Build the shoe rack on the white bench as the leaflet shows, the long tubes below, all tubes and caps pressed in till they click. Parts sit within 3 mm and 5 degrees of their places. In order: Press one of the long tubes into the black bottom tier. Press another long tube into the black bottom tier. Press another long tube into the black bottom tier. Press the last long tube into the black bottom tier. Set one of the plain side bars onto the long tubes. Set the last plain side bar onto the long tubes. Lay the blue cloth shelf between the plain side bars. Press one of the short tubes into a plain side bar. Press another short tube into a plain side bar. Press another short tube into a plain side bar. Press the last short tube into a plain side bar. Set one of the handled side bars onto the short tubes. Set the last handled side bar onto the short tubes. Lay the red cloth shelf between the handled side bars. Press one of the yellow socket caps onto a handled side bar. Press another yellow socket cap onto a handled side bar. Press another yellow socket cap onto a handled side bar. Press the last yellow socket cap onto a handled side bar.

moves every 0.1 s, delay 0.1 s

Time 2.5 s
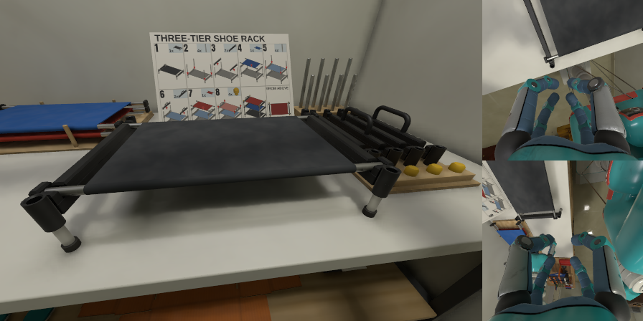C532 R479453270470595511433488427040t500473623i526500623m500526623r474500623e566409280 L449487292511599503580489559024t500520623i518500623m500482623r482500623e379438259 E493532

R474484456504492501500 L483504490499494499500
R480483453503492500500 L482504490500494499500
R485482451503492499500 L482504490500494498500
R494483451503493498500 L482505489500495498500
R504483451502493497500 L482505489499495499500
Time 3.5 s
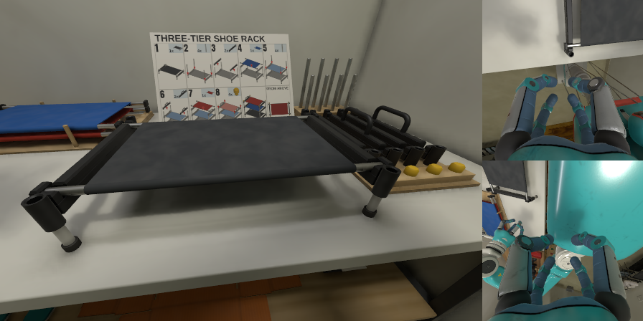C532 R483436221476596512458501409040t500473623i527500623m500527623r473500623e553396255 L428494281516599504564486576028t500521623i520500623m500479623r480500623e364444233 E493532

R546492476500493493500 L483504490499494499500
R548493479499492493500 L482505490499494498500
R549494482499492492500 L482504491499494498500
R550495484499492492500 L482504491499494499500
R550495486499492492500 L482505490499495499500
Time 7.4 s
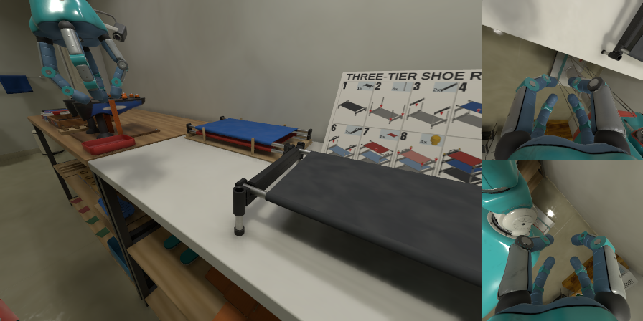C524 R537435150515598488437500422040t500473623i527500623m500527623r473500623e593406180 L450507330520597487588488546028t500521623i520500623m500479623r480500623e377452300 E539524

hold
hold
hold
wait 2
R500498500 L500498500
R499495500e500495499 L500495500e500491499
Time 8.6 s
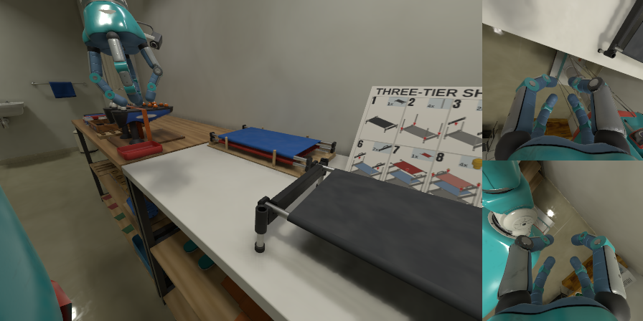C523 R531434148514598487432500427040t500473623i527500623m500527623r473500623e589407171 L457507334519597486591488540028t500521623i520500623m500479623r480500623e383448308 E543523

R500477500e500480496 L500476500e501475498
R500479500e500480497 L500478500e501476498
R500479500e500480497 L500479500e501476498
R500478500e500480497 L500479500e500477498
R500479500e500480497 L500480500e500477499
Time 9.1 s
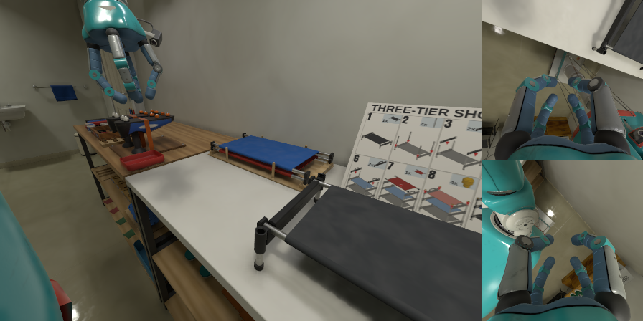C523 R532434148514598487432500427040t500473623i527500623m500527623r473500623e589409170 L457506334519597486591488540028t500521623i520500623m500479623r480500623e383447307 E543523

R500479500e500480498 L500479500e501476499
R500479500e500480498 L500479500e501476498
R500478500e500480498 L500479500e500477498
R500479499e500480498 L500479499e500477498
R500480499e500480498 L499479499e500477498
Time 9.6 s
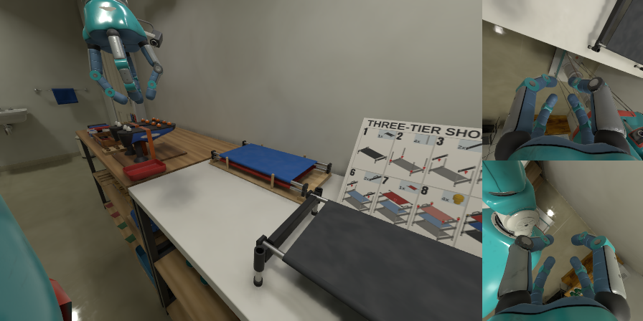C523 R532434148514598487432500427040t500473623i527500623m500527623r473500623e590408169 L457507334519597486591488540028t500521623i520500623m500479623r480500623e384444307 E543523

R500479500e500480498 L500479500e501477499
R500479500e500480497 L500479500e501476499
R500479500e500480497 L500479500e501476499
R500479500e500480498 L500479500e502475498
R500481500e500481498 L500481500e502475498
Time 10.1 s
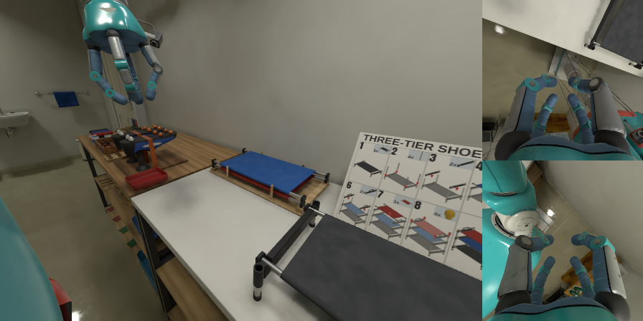C523 R532434148514598487432500427040t500473623i527500623m500527623r473500623e590410168 L457507334519597486591488540028t500521623i520500623m500479623r480500623e385444307 E543523

R500486500e502482497 L500486500e502477499
R500491500e502488497 L500491499e502483499
Le502492499
hold
R499498499
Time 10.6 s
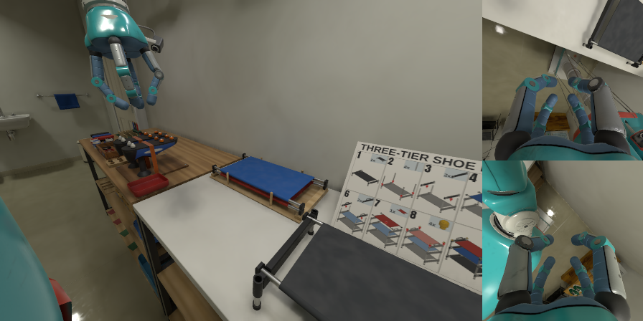C523 R532436148514598487432500427040t500473623i527500623m500527623r473500623e591409167 L457509334519597486591488540028t500521623i520500623m500479623r480500623e386440306 E543523

hold
hold
B499500498
R500499500 B495500489
B488500474
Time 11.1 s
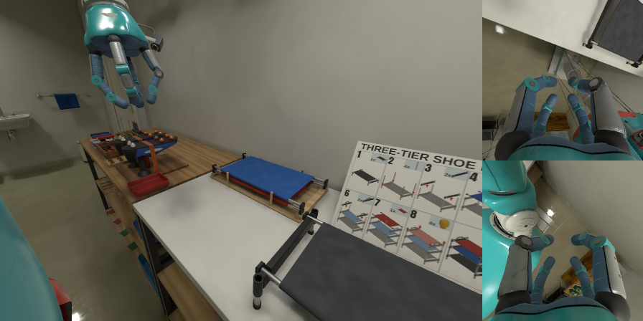C523 R532436148514598487432500427040t500473623i527500623m500527623r473500623e590409167 L457508334519597486591488540028t500521623i520500623m500479623r480500623e386440306 E543523

B482500459
L498498498 B476500447
R497499497 B472499436
B469499424
L501499500 B467500416
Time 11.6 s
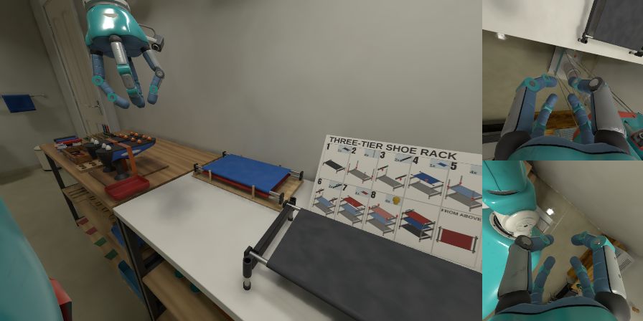C523 R532436148514598487432500427040t500473623i527500623m500527623r473500623e593409170 L457508334519597486591488540028t500521623i520500623m500479623r480500623e385441305 E543523

L500499500 B466499414
B468498415
B471498415
B475498421
B481499435
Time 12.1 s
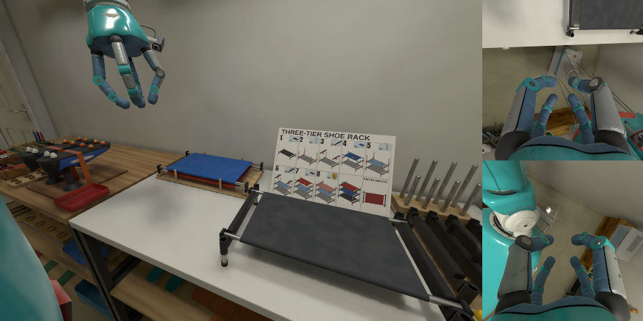C523 R532436148514598487432500427040t500473623i527500623m500527623r473500623e590409167 L458508334519597486591488540028t500521623i520500623m500479623r480500623e386441307 E543523

B488499452
L499499501 B494498472
R503499502 B498499481
B500499476
B500499463
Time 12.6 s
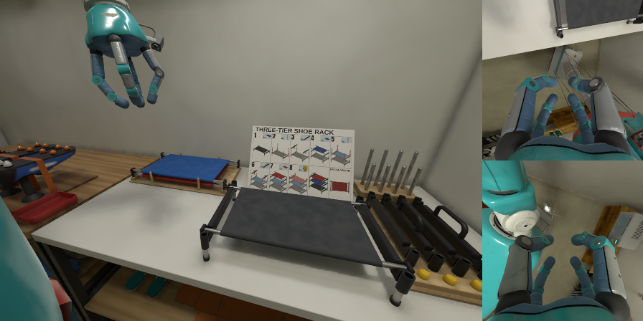C523 R532436148514598487432500427040t500473623i527500623m500527623r473500623e590409167 L457508334519597486591488540028t500521623i520500623m500479623r480500623e385440305 E543523

B500499450
B500498439
B500497430
L501499500 B500497426
B500496427
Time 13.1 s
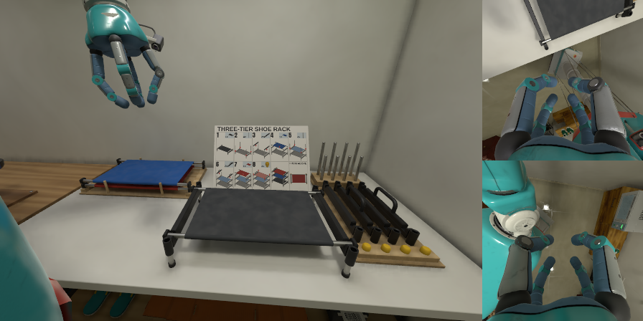C523 R532436148514598487432500427040t500473623i527500623m500527623r473500623e590409167 L458508334519597486591488540028t500521623i520500623m500479623r480500623e386441306 E543523

B500495432
B500494440
B500493451
B500493465
B500492483
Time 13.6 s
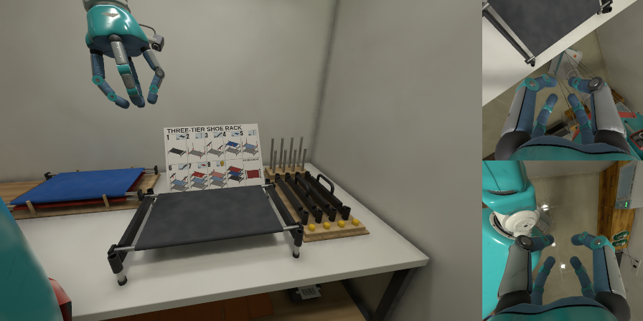C523 R532436148514598487432500427040t500473623i527500623m500527623r473500623e590409167 L458508334519597486591488540028t500521623i520500623m500479623r480500623e386441307 E543523

L498499500 B503492491
R501499500 B512491485
B524491477
R505499503 B534493477
B543495471
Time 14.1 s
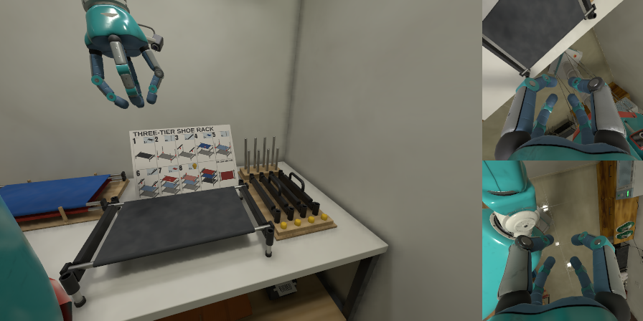C523 R532436148515598487432500427040t500473623i527500623m500527623r473500623e590409167 L457508334519597486591488540028t500521623i520500623m500479623r480500623e384440304 E543523

L500500502 B550495458
B557495448
R503499500 B559495444
B559496441
L500499500 B556496439
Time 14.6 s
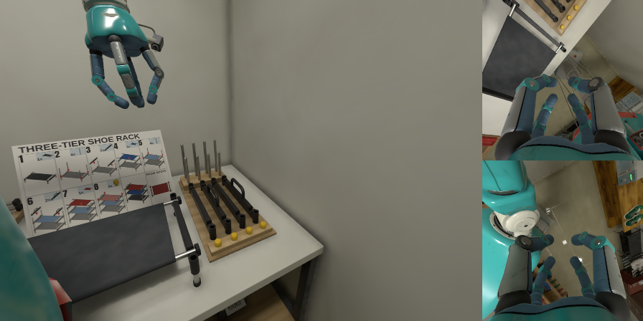C523 R532436148514598487432500427040t500473623i527500623m500527623r473500623e589409167 L457508334519597486591488540028t500521623i520500623m500479623r480500623e381440300 E543523

B553494449
B546493461
B538493472
B527493485
R496499498 L495499498500500499500 B516491501
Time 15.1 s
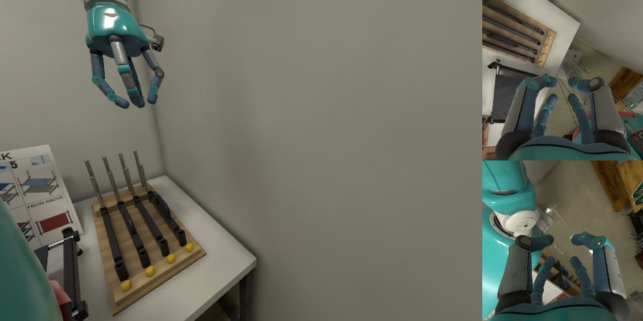C523 R532436148514598487432500427040t500473623i527500623m500527623r473500623e589409166 L457508334519597486591488540028t500521623i520500623m500479623r480500623e383440303 E543523

B505490510
B501490500
B500491477
L501499501 B501491465
B501491466
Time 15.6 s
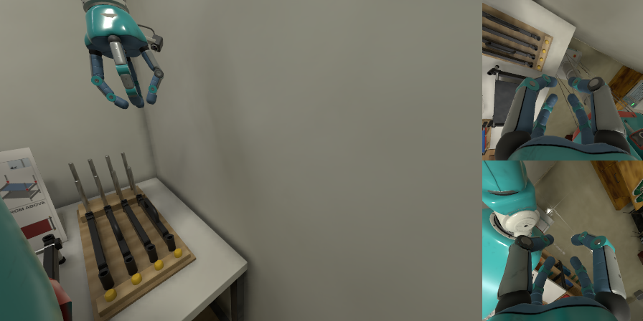C523 R532436148514598487432500427040t500473623i527500623m500527623r473500623e591409167 L457508334520597486591487540028t500521623i520500623m500479623r480500623e386440306 E543523

R501499500 B500492481
hold
hold
R499499499
hold
